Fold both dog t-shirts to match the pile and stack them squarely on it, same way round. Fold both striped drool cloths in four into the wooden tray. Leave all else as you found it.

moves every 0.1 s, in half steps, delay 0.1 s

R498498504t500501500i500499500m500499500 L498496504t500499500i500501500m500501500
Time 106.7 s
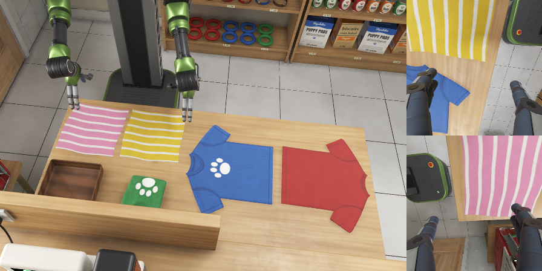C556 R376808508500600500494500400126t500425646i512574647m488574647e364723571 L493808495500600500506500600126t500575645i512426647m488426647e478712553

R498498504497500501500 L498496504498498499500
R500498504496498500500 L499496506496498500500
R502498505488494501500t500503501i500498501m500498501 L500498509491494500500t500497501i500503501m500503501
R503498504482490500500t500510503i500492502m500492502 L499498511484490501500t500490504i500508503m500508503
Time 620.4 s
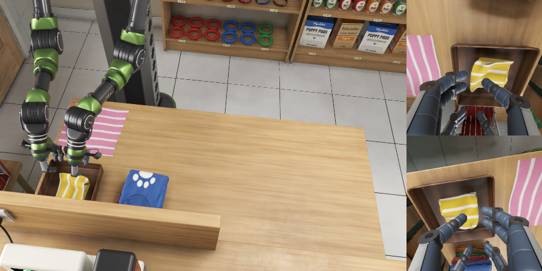C556 R370810422513599500515498599025t500478646i512521647m488521647e356754526 L394810419488599504484502401026t500522646i512479647m488479647e436756515

R494500542 L511502540499500497500
R491502552 L513502548
R491502561501498503500 L516504556500500496500
R488504566501498503500 L518504561500500496500
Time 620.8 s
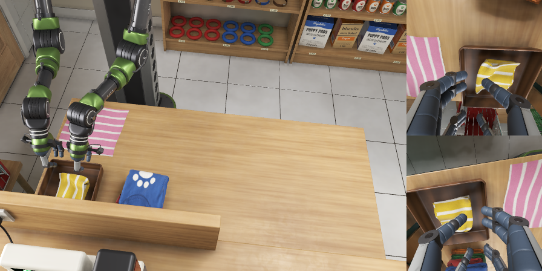C556 R369810428512599500515498599025t500478646i512521647m488521647e355758531 L395811425489599503484502401026t500522646i512479647m488479647e437760519

R490506571502498505500 L520506565500500496500
R488506575 L520506569500500496500
R489508578502500505500 L522506570
R489508578 L522508570500500496500
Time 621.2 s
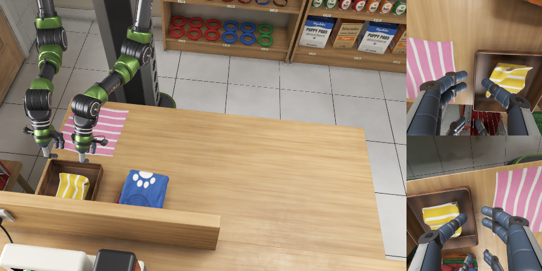C556 R367811439510600500514498599025t500478646i512521647m488521647e354764540 L398812434491600503484502401026t500522646i512479647m488479647e440765528

R489508576500500504500 L522508570498498495500
R489508573500500504500 L521508568
R490508570 L520508565
R493510564503500504500 L519508558499500497500
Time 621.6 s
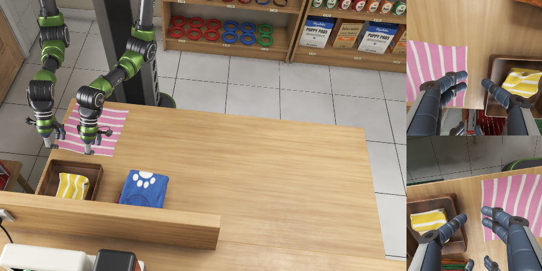C556 R365813450507600500515499599025t500478646i512521647m488521647e353769551 L401813445494600502485501401026t500522646i512479647m488479647e444769537

R494510558 L517510554
R496512554501500503500 L518512552500500496500
R496514554501500503500 L518516552
R497516557501500503500 L519516550500500496500
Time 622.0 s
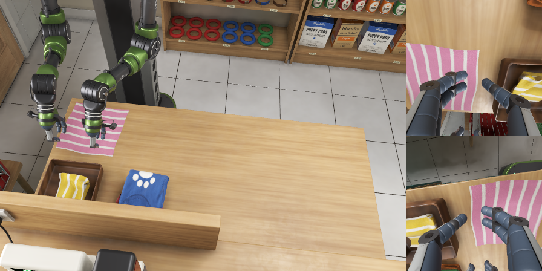C556 R364814459506600501515498599025t500478646i512521647m488521647e352772560 L404815453495600502485501401026t500522646i512479647m488479647e447772545

R497518557501500503500 L519520553
R497520557501500503500 L519520553
R497524557503500504500 L519522553502500496500
R498524555 L519524553
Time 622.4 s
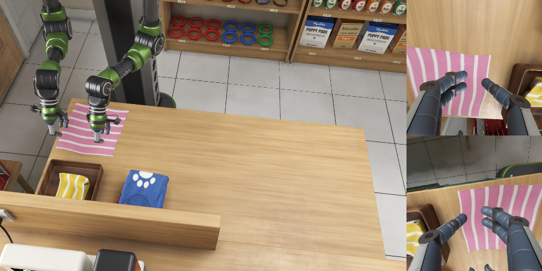C556 R363817467504600501515498599025t500478646i512521647m488521647e351774568 L407818461497600502485502401026t500522646i512479647m488479647e450774552

R499526554503500504500 L519526550
R497526553 L519528550
R498528551 L518528548499500497500
R497526548501500503500 L517528545
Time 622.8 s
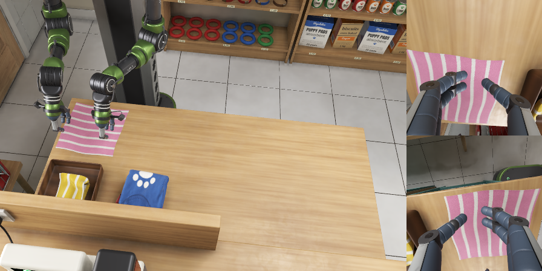C556 R363822475503600502515497599025t500478646i512521647m488521647e350775576 L410822468498600503485503401026t500522646i512479647m488479647e453775559

R499528545 L516526542502500496500
R499526540 L514526537
R500526534 L512524533
R499524531502500501500 L510524528
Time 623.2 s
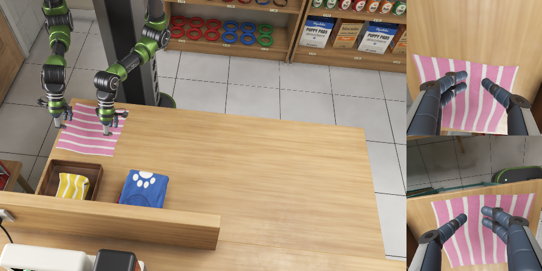C556 R363826482502600503515497599025t500478646i512521647m488521647e349775582 L412826475500600503485503401026t500522646i512479647m488479647e457775565

R500522522 L508522523
R500520518 L507520517
R501518512 L503518511
R501516507 L501518507
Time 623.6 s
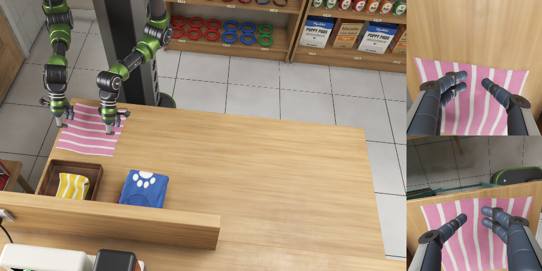C556 R362829485501600503515496599025t500478646i512521647m488521647e349775586 L414830478500600504485504401026t500522646i512479647m488479647e458775568

R500516504 L500518504
R501516503 L501516503
R501516503 L501516503
R501516503 L501514503
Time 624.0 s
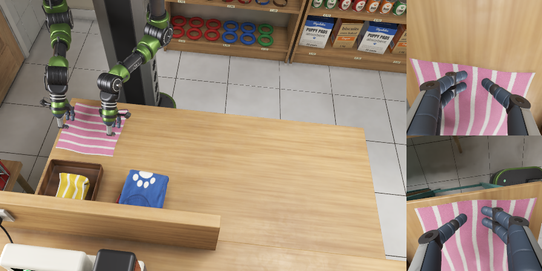C556 R362832486501600504515496599025t500478646i512521647m488521647e349775586 L414832478500600504485504401026t500522646i512479647m488479647e459775569

R500514504 L501514503
R501514503 L501514503
R499512502 L501512503
R499510502 L501510503
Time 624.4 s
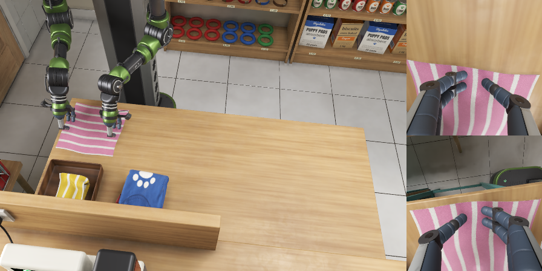C556 R363835486501600504515496599025t500478646i512521647m488521647e349775587 L414835478500600504485504401026t500522646i512479647m488479647e459775569

R499506502 L501506503
R501504503 L501506503
L501506503501500498500
Rt500499500
hold
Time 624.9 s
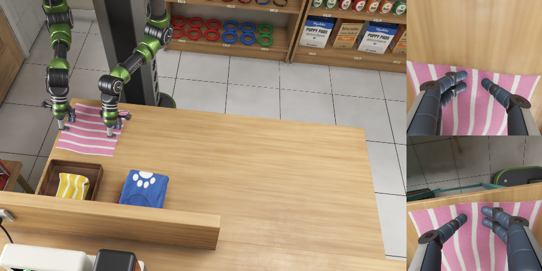C556 R362835486501600503515497599025t500478646i512521647m488521647e349775587 L414835478500600503485503401025t500521645i512479647m488479647e459775569

hold
R501504503t500503499i500498499m500498499 Lt500498499i500503499m500502499
R501506503t500508497i500494498m500494498 L502508505t500493498i500507498m500507498
Rt500515495i500489497m500489497 Lt500486495i500512496m500512496
Rt500519492i500485495m500485495 Lt500482493i500515495m500515495
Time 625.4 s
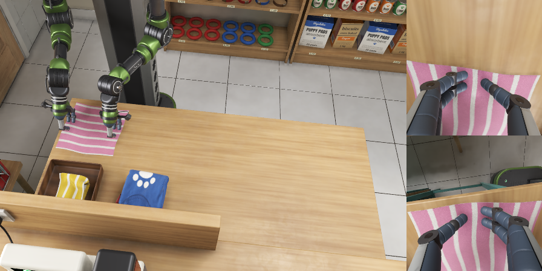C556 R363836486501600503515497599021t500481644i512519646m488519646e349775587 L414836478500600503485503401020t500519644i512481646m488482646e459775569

Rt500515494m500488496 L501504503500500500500t500486494i500512496m500512496
Rt500506498i500493498m500494498 Lt500495499i500506499m500505499
Rt500500502i500498500m500499501 Lt500499501i500502500m500502500
Rt500496504i500502502m500502502 Lt500501502i500501501m500500501
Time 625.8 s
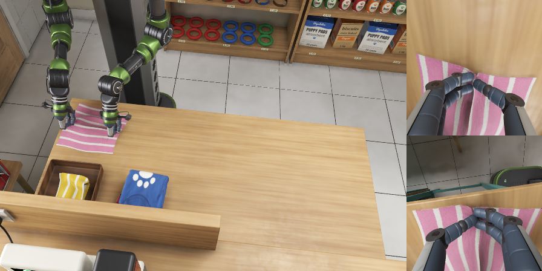C556 R363836486501600504515496599000t500497638i512507642m488506642e349775587 L414836479500600504485504401000t500507640i512491643m488492643e459775569

R500500500t500488506i500508504m500508504 Lm500501501
Lt500500501
Rt500493503i500506503m500505502 Lt500498500i500503500m500502500
Rt500494503i500503502m500503502 Lt500495499i500505499m500504499
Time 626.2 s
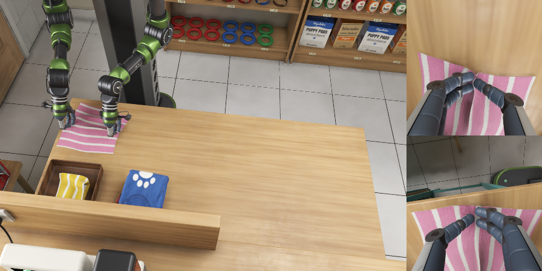C556 R363836486501600503515496599003t500491643i512511645m488511645e349775587 L414836479500600503485503401000t500507642i512492644m488492644e459775569

Rt500498502i500501501m500500501 L502504501t500496499i500504499
Rt500502499i500497499m500496499 Lt500498500i500503500m500503500
Rt500507497i500494498m500492497 Lt500497499
Rt500510495i500491496m500490496 Lt500495498i500506498m500506498
